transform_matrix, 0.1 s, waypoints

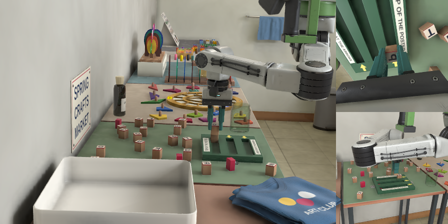R 648 139 72, 0 0 -100, 100 -2 0, 24. Base. Camera 770 1767 508, 2 -97 -24, -100 -3 3
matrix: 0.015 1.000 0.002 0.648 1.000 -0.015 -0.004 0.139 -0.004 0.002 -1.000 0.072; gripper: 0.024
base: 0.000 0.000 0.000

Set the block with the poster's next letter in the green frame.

matrix: 0.016 1.000 0.002 0.647 1.000 -0.016 -0.004 0.140 -0.004 0.002 -1.000 0.053; gripper: 0.000
